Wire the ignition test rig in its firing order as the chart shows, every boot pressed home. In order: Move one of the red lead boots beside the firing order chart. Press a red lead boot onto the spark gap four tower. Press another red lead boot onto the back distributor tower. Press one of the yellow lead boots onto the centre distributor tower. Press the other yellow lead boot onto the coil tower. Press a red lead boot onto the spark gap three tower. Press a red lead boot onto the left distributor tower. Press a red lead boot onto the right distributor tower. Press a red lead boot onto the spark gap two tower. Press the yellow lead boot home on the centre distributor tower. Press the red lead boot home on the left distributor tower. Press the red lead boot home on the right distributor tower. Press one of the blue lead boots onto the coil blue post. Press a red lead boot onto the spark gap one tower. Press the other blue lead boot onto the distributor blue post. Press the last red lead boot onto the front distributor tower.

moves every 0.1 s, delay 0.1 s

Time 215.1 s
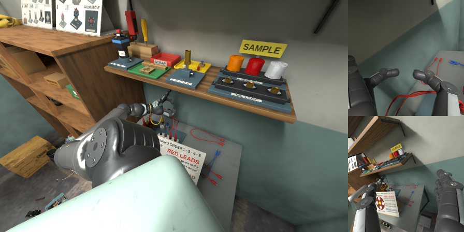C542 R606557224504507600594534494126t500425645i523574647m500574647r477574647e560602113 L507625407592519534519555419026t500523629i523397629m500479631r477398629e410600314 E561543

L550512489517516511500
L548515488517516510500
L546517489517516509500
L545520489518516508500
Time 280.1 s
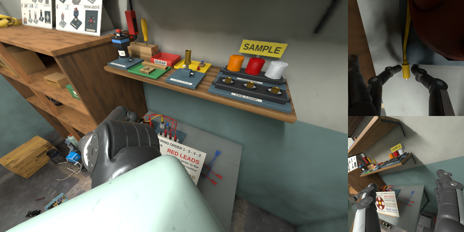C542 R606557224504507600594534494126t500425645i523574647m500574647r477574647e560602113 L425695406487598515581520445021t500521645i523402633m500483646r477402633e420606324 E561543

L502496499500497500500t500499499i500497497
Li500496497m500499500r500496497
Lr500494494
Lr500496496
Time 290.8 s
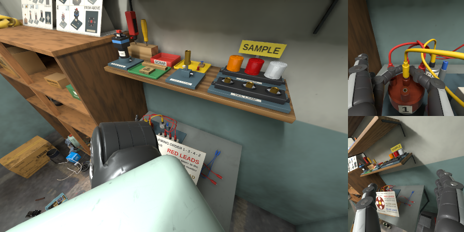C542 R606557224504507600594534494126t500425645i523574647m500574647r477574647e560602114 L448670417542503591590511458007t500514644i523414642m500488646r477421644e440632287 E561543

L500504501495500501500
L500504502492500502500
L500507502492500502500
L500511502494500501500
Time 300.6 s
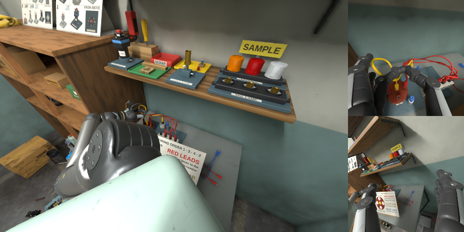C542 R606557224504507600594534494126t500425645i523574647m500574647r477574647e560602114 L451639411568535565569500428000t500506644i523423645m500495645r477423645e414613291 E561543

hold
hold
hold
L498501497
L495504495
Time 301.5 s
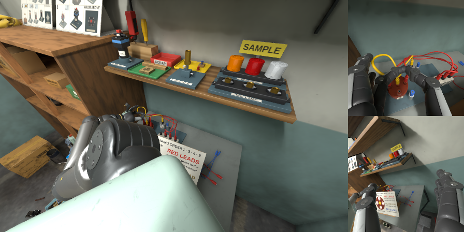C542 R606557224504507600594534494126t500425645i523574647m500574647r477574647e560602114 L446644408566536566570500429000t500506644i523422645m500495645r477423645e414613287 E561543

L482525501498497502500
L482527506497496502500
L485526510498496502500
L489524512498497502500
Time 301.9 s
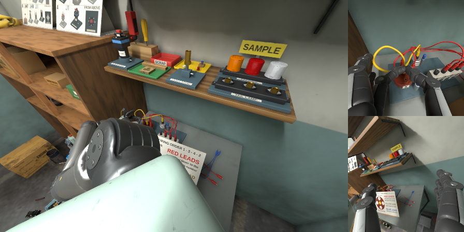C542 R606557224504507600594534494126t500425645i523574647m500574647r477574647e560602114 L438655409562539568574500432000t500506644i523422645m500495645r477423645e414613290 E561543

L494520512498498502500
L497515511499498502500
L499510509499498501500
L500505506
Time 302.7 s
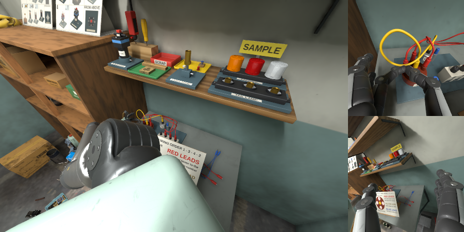C542 R606557224504507600594534494126t500425645i523574647m500574647r477574647e560602114 L435664415559542569576500435000t500506644i523422645m500495645r477423645e415613297 E561543

L501504500
L501508501
L502508503
L503506504
L505503505
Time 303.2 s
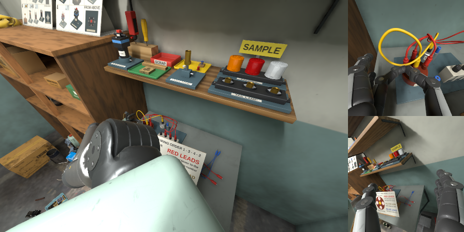C542 R606557224504507600594534494126t500425645i523574647m500574647r477574647e560602114 L436667416559542569576500435000t500506644i523422645m500495645r477423645e416614299 E561543

L505499505
L504496504
L503495503
L503495503
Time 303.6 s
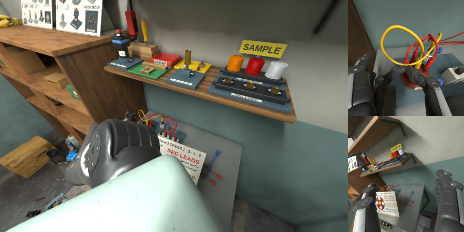C542 R606557224504507600594534494126t500425645i523574647m500574647r477574647e560602114 L438667418559542569576500435000t500506644i523422645m500495645r477423645e417614300 E561543

L503497503
L503498502
L502500502
L501502501
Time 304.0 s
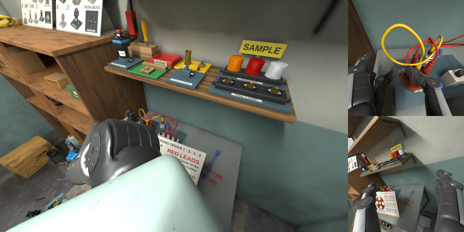C542 R606557224504507600594534494126t500425645i523574647m500574647r477574647e560602114 L439666419559543569576500435000t500506644i523422645m500495645r477423645e417614301 E561543

L501503500
L501504500
L500504500
L500504501
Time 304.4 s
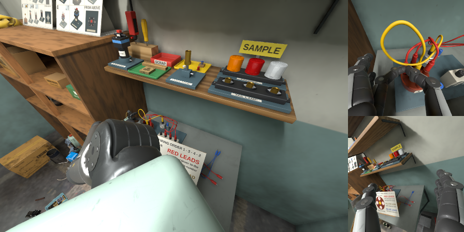C542 R606557224504507600594534494126t500425645i523574647m500574647r477574647e560602114 L439667419559542569576500435000t500506644i523422645m500495645r477423645e417614301 E561543

L500504501
L501503500
hold
hold
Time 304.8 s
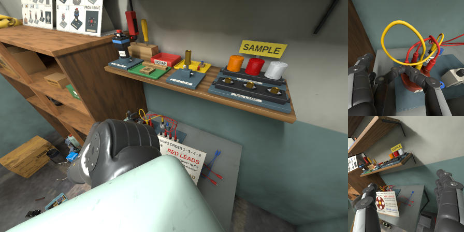C542 R606557224504507600594534494126t500425645i523574647m500574647r477574647e560602114 L439668419559542569576500435000t500506644i523422645m500495645r477423645e418614301 E561543

hold
L500500499t500477486i500497499m500535476r500497499
L499498499t500487493i500489494m500521488r500488494
L499497499t500503500i500484491m500500499r500482490
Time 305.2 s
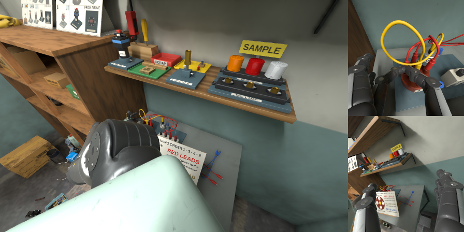C542 R606557224504507600594534494126t500425645i523574647m500574647r477574647e560602114 L439668419559542569576500435000t500506644i523419644m500495646r477419644e417614301 E561543

L500495500t500505501i500482489m500497501r500486492
L501496500t500508501i500484489m500494501r500487491
L502498502t500512501m500491501r500492493
L504499504t500512501i500495495r500494495
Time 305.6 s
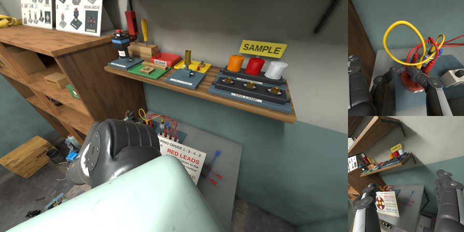C542 R606557224504507600594534494126t500425645i523574647m500574647r477574647e560602114 L439666419559543569576500435005t500512645i523400631m500489647r477402633e417614301 E561543

L505500505t500510501m500495500r500496496
L505500505t500508501
L505500504
L504499503r500497498
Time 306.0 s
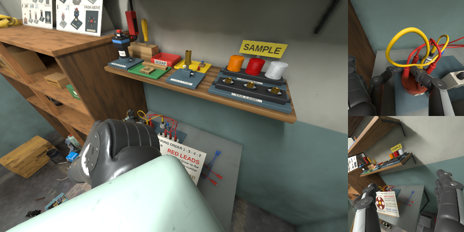C542 R606557224504507600594533494126t500425645i523574647m500574647r477574647e560602114 L440667421559543569576500435017t500519644i523398629m500485647r477401633e418614302 E561543

Lr500498498
Lt500503501r500496496
Lr500498498
L501499500t500502501r500498498
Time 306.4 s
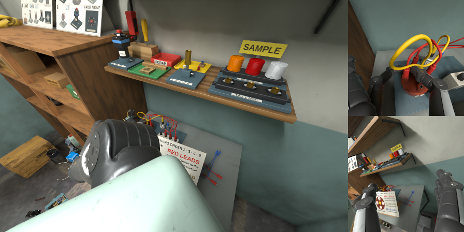C542 R606557224504507600594534494126t500425645i523574647m500574647r477574647e560602114 L441667421559543569576500435017t500520644i523398629m500485647r477398630e418614303 E561543

L499500499
L496502497t500501502
L496504497
L498506499t500499501
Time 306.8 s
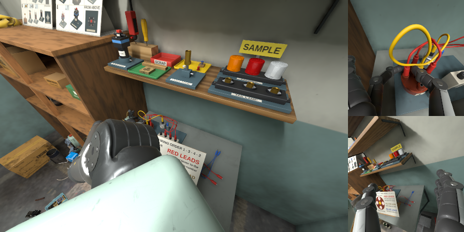C542 R606557224504507600594534494126t500425645i523574647m500574647r477574647e560602114 L439668420559542569576500435018t500521646i523398629m500485647r477398629e417614302 E561543

L501505501t500498500
L502503503t500497499
L503501503
L503500503t500498499
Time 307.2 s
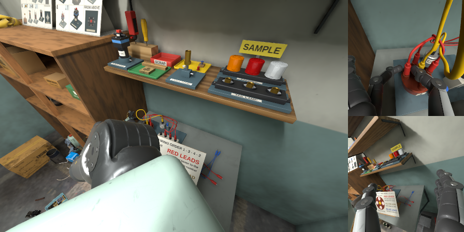C542 R606557224504507600594534494126t500425645i523574647m500574647r477574647e560602113 L440669421559542569576500435017t500519646i523398629m500485647r477397629e418614304 E561543

Lt500498499
hold
Lm500502500
Lt500499500m500505500
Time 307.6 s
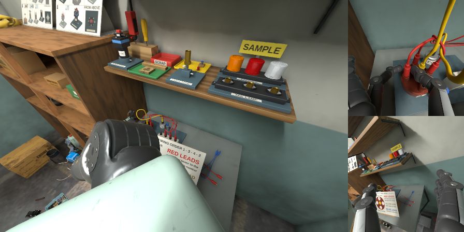C542 R606557224504507600594534494126t500425645i523574647m500574647r477574647e560602114 L440669422559542569576500435016t500518645i523398629m500485647r477397629e418614304 E561543

hold
Lm500505500
Lm500505500
Lt500494498m500508497r500501501
Lt500483493i500502502m500523487r500504504
Lt500473486i500504503m500536475r500506505
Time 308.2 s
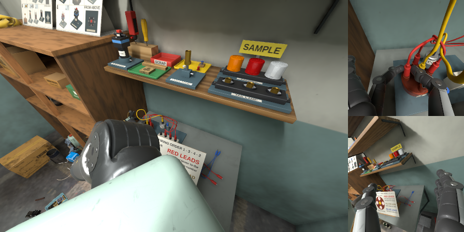C542 R606557224504507600594534494126t500425645i523574647m500574647r477574647e560602114 L440669422559542569576500435011t500518645i523398629m500490647r477398629e418614304 E561543

Lt500471484i500506505m500538472r500506505
Li500506505m500538473r500506505
Lt500472485i500506505r500506505
Li500507505r500507505
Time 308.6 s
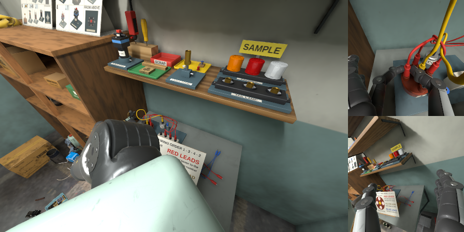C542 R606557224504507600594534494126t500425645i523574647m500574647r477574647e560602114 L440669422559543569576500435008t500516644i523404634m500491646r477404635e418614304 E561543

Li500507504
Li500507504
L500500500i500507504r500505503
L500502500r500506503
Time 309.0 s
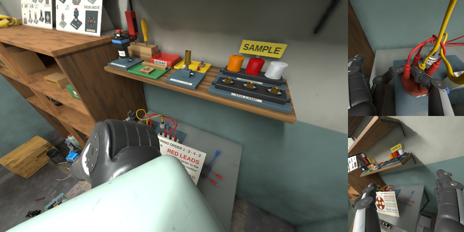C542 R606557224504507600594534494126t500425645i523574647m500574647r477574647e560602114 L440669422559542569576500435008t500516644i523412639m500491646r477411640e418614304 E561543

L500503499i500505503
L500504499i500504503r500504502
L500505500i500504503r500505502
L500506500i500505503r500505502
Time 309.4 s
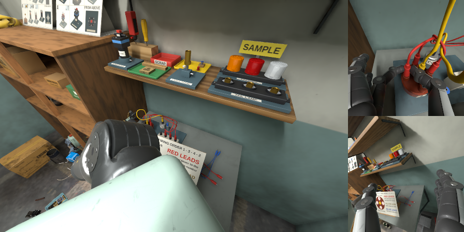C542 R606557224504507600594534494126t500425645i523574647m500574647r477574647e560602114 L440670422559542569576500435008t500516644i523417642m500491646r477417643e419615305 E561543

hold
hold
L499508499
L499510499
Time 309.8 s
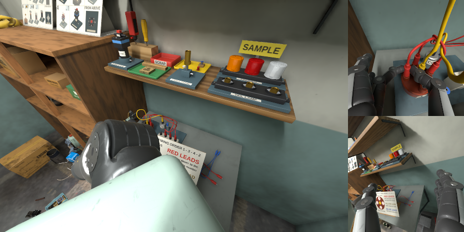C542 R606557224504507600594534494126t500425645i523574647m500574647r477574647e560602114 L440670423559542569576500435008t500516644i523421645m500491646r477421644e419615305 E561543

L499512499
L499513499
L499514499
L500515500
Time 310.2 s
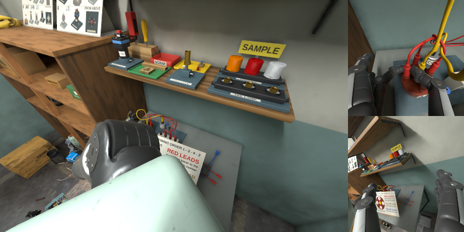C542 R606558224504507600594534494126t500425645i523574647m500574647r477574647e560602115 L440670423559541570576501435008t500516644i523421645m500491646r477421644e419615307 E561543

hold
hold
L499510499
L498506498
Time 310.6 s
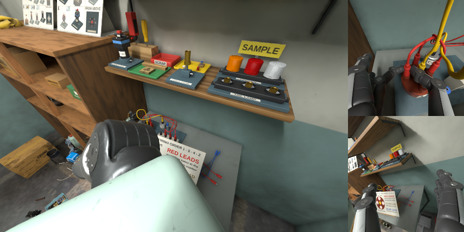C542 R606558224504507600594534494126t500425645i523574647m500574647r477574647e560603115 L440670424559541570576501435007t500516644i523421645m500491646r477421644e419615307 E561543

L498505497
hold
L499508497
L499510497
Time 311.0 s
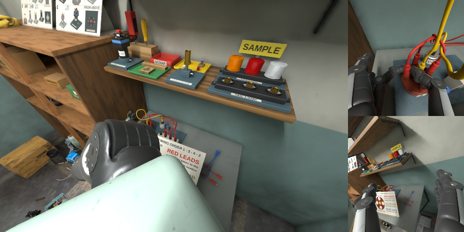C542 R606557224504507600594534494126t500425645i523574647m500574647r477574647e560602114 L440670422559541569576500435008t500516644i523421645m500491646r477421644e418615304 E561543

L499513497
L499514498
L499514498
hold
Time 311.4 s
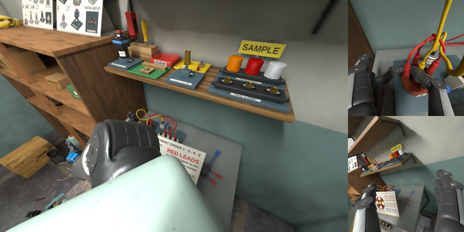C542 R606557224504507600594534494126t500425645i523574647m500574647r477574647e560602115 L440670423559540570576501435008t500516644i523421645m500491646r477421644e419615306 E561543

hold
L498517498
L498519498
hold
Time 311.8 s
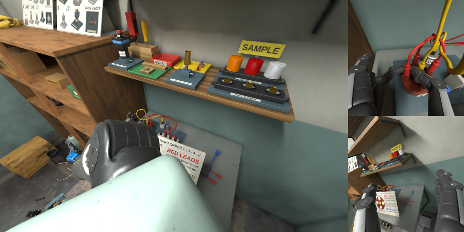C542 R606558224504507600594534494126t500425645i523574647m500574647r477574647e560603115 L440670423559540570576501435007t500516644i523421645m500491646r477421644e419615307 E561543

hold
hold
L499512498
L499506498
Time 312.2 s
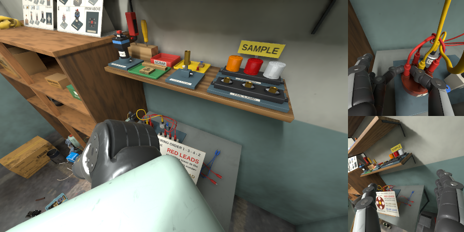C542 R606558224504507600594534494126t500425645i523574647m500574647r477574647e560602115 L440670423559540570576501435008t500516644i523421645m500491646r477421644e418615307 E561543

L500503499
L500500499t500479490i500501500m500531481
Lt500493497m500512495
L500500499t500501500i500499500m500500501
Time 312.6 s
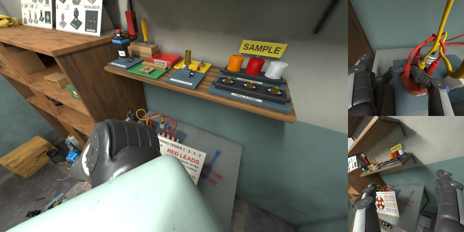C542 R606557224504507600594534494126t500425645i523574647m500574647r477574647e560602114 L440670421559542569576500435010t500517644i523422645m500489647r477421644e418615304 E561543

Li500499500m500499500
hold
Lt500500499m500500499
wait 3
L497499497
L495498494t500501500m500500499
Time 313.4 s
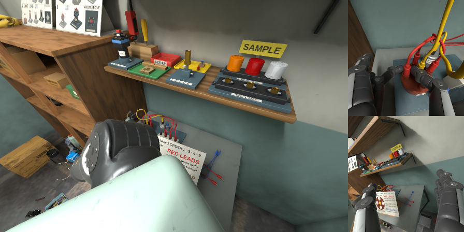C542 R606557224504507600594534494126t500425645i523574647m500574647r477574647e560602113 L440670421559543569576500435013t500518644i523421645m500488646r477421644e418614303 E561543

L490496488
L487492482t500503501i500491495m500496500r500491496
L485485474500501499500t500502501i500486492m500494501r500484491
L487477470501502498500i500486492r500484490
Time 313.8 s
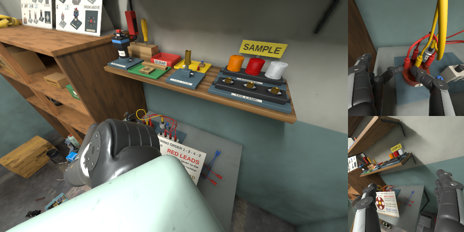C542 R606557224504507600594534494126t500425645i523574647m500574647r477574647e560602113 L435666414559543568576499435017t500520644i523414641m500485646r477414641e415613296 E561543

L492469470502503498500t500500501i500487491r500487491e487491469
L498463473503504498500i500489492r500490492
L505458479506505500500i500492493
L510457486509505503500t500499500i500495495r500496496
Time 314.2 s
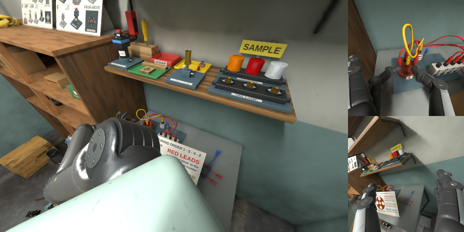C542 R606557224504507600594534494126t500425645i523574647m500574647r477574647e560602114 L434651402563538567572502431020t500520645i523400632m500483646r477400631e411610284 E561543

L516459493513506506500i500497497r500497498
L520461499516506509500
L522465503518506512500
L524468503519506515500
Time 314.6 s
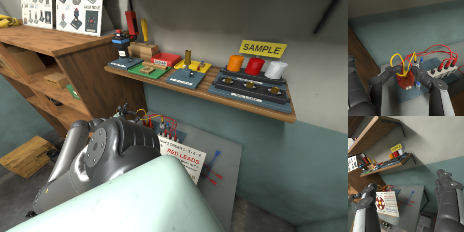C542 R606557224504507600594534494126t500425645i523574647m500574647r477574647e560602114 L441634401564532570564528429020t500520645i523398629m500482647r477397629e411610277 E561543

L524476500518505517500
L524481497517504519500
L523487494516502520500
L523491493515501522500
